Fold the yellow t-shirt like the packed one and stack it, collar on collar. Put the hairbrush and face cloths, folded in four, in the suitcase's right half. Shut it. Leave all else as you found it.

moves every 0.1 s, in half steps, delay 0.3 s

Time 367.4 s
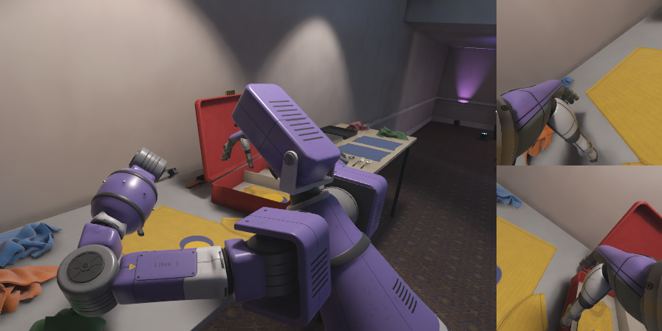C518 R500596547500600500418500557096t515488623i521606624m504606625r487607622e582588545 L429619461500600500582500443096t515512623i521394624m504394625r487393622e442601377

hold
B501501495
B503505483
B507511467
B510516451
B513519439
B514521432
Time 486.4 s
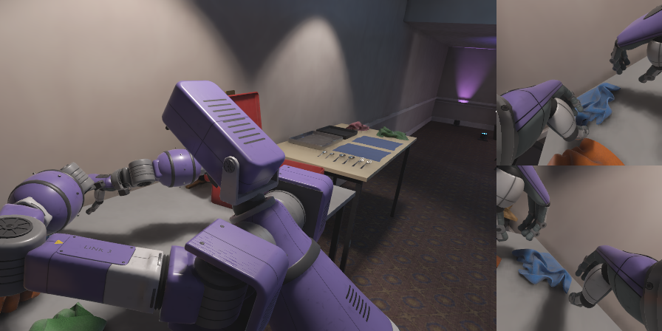C518 R383627495453588504412453509036t515522624i521573625m504573626r488572622e496591523 L376623457479597511586524456030t515476624i521431625m504430625r488430622e418581364

R474522511500498509500 L484518517
R487510506 L493510508501498502500
hold
hold
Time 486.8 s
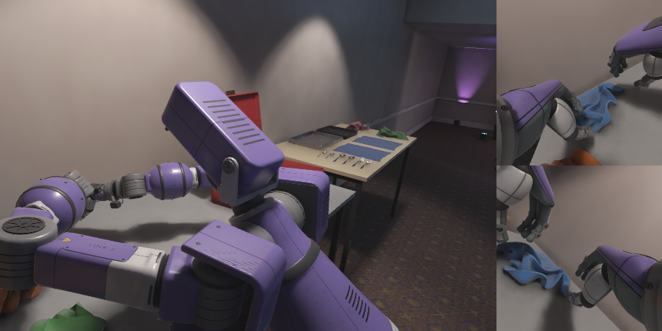C518 R373634500444583505417444507036t515522624i521573625m504573626r488572622e492601520 L370630463476597510589526461030t515476624i521431625m504430625r488430622e417586373

hold
R495504498501502502500t500503500i500498500m500497500r500497500 L500506500501500502500t500498500i500502500m500502500r500504500
R487506497501504502500t500505500i500496500m500495500r500495500 L503512501504500507500t500496500m500501500
R482510495500508500500t500504500r500496500 L505520502505502511500t502482496i500509498m500505499
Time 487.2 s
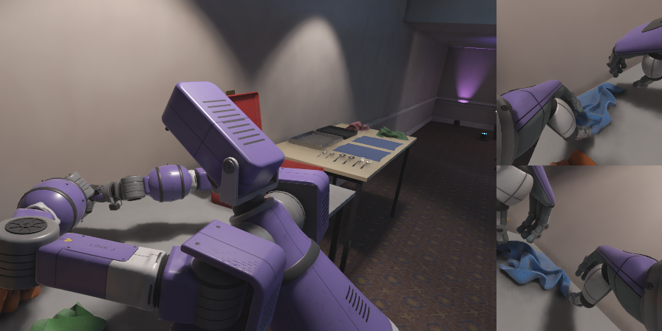C518 R372635500443582504418443507036t515522624i521573625m504573626r488572622e491602519 L370631464476596510589526462030t515476624i521431625m504430625r488430622e417587375

R479512494500510500500t500501500i500501500m500499500 L507524501506502513500t500498500i500503500m500503500e499512489
R479516494500510500500t500507498i500497499m500498499 L507526501507502514500t501489497i500507499m500505499
R479516494500508500500t500501500i500499500m500499500 L507526501508502516500t499507502i500498501m500500501
R479516497500508500500t500504499i500498500m500498499 L504528500506502517500
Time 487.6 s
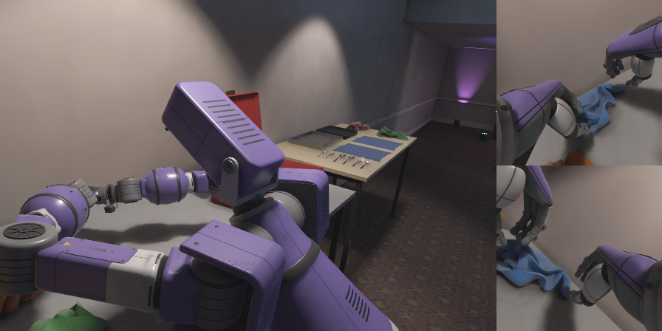C518 R370636499443582507419443510028t515526624i521569625m504568626r488568622e489604517 L370634464471595513587532462015t516465623i521436624m504434625r488434622e417589374

R479518499500510500500t501509498i499495499m500496499 L503526501506502517500
R481520498500510500500t500498500i500500501m500501500 L503528501507502514500
R484520499500508500500t499495502i500501501m500502501 L501526502506502513500
R487522500500506500500t499493502i500502501 L497524504505502511500
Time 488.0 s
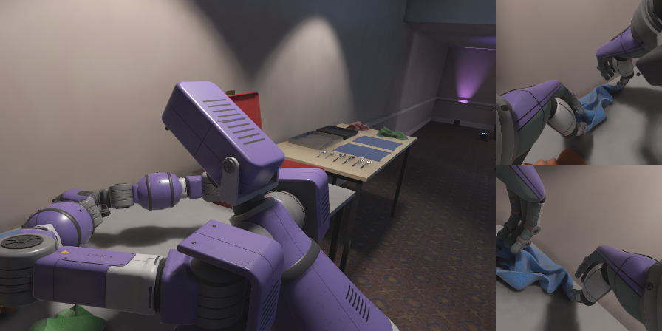C518 R365640499444582510420443515023t515530623i521568625m504567625r488568622e484607513 L371639464460590518582544463020t515470624i521436625m504435625r488434622e417593372

R485522501500506500500 L493524504504500509500
R483516502 L488518503503500505500e501510506
R481508503501502502500 L487512506e500502509
R484502503 L487502506
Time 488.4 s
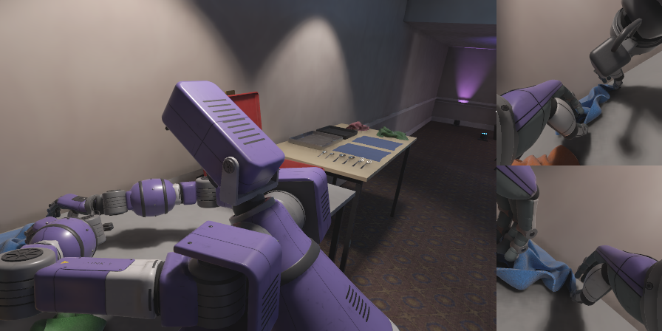C518 R362644499445582513420443520026t515527624i521567626m504568625r488568622e481611508 L370644465452585522577553464021t515471624i521435625m504435626r488434622e417599371

R487502502e488492488 L491502504
R494500501e493490495 L494500501
Re495496498
hold
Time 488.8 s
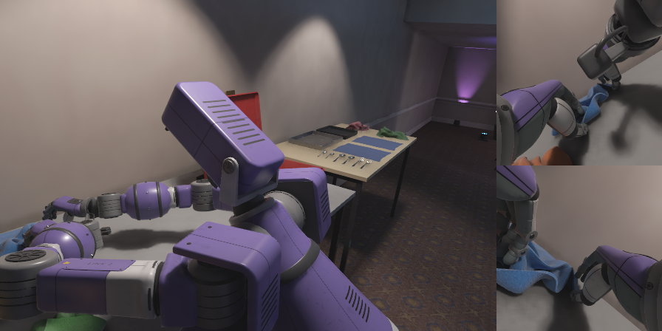C518 R358646499444582514421442521026t515527625i521567626m504568625r488568622e478612504 L368646466451584523576554464021t515471624i521435625m504435626r488434622e417601373

hold
R496500502t500504500i500497500m500497500r500497500 L496500502t500497500i500502500m500503500r500504500
R495502503t500506500i500494500m500495500r500495500 L495502504t500494500i500504500m500506500r500506500
R492504502m500495500r500495500 L495504504r500506500
R494504501t500505500i500494500m500494500r500495500 L496504502t500495500i500504500m500506500r500506500
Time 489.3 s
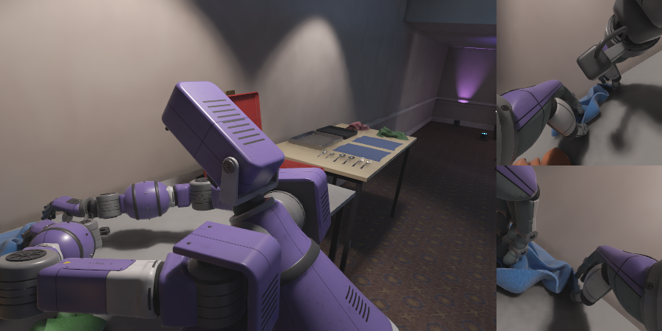C518 R358646499444582515421442521026t515527625i521567626m504568625r488568622e477611504 L368646466451584523576554464021t515471624i521435625m504435626r488434622e417600373

R494504501t500505500i500494500m500494500r500495500 L496502502t500496500i500504500m500506500r500506500
R494504501t500505500i500494500m500494500r500495500 L495502504t500496500i500504500m500506500r500506499
R491504500t500505500i500494500m500494500r500495500 L495504504t500495500i500504500m500506499r500506499
R492504502t500505500i500494500m500494500r500495500 L496504502t500495500i500505500m500506499r500505500
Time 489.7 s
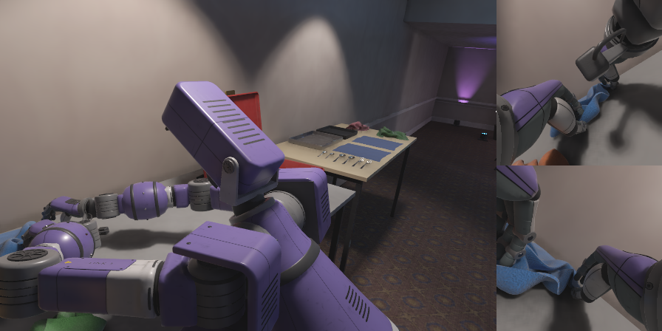C518 R356646500444582515421442521014t515533625i521561626m504562626r488562622e476611502 L367647467451584523576554465010t515466624i521439625m504441626r488441622e417601374

Rt500505500i500493500m500494500r500495500 L498502501t500495500i500505500m500506500r500504500
Rt500505500i500493499m500494500r500495500 Lt500492499i500506499m500506499r500505500
Rt500507499i500494498m500494499r500495500 Lt500496499i500507499m500506499
Rr500494500 Li500507498m501504498
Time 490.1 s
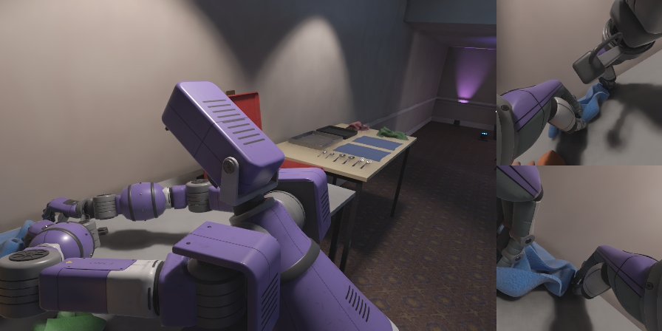C518 R355647500444582514421442521000t515539625i521554626m504554626r488556622e474611500 L366647467451584523576554464002t515462625i521443626m504447626r488448622e417601375

Rt501510496i499494498m500497498 Li500508498m501504498
Rt503527487i498484493m501492495 Lt501484495i499507497m501507496
Rt506540476i497475487m502488493 Lt504467486i498516493m501512494
Rt508543472i497471484m502487492 Lt507453473i497525486m501516490
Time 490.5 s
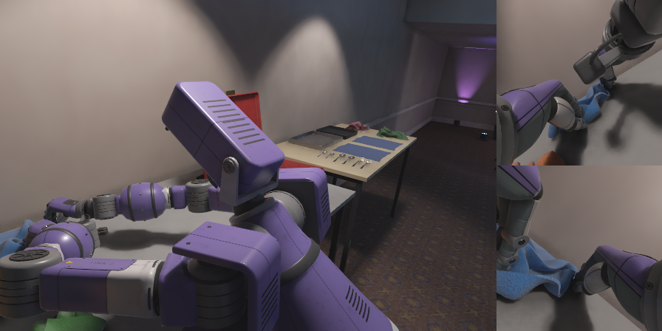C518 R355647500444582515421442521000t514541625i521550626m504548626r488549622e474611500 L366647468451584523576554465001t514464626i521447626m503449627r488453622e417601375

Rt508540473 Lt508450469i497528484m502518489
Li497527485m501518490
hold
hold
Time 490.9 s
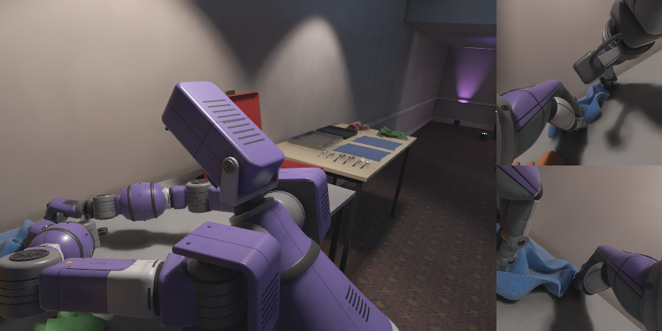C518 R355647500444582514421442521000t513548623i522550626m503547625r488547622e474611500 L366647468451584523576554464000t515462625i522448626m504449627r488453622e417601375

R500496500 L500494500i497528485
R502490499 L500488500
R503482501 L498482501
R504478503 L500480500
R504478503 L500478500
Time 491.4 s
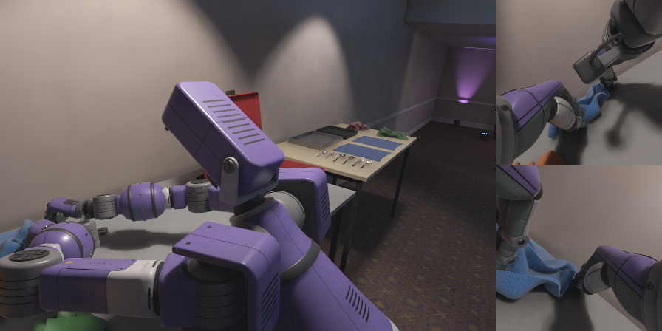C518 R355647500444582514421442521000t513549622i521549625m503547625r488547622e474611500 L366647468451584523576554464000t514461625i521447626m504450627r488453622e417601375

R503480501 L500476500
R503480501 L500478500
R503480501 L500482500e499484498
R503484501 L500484500e499484498
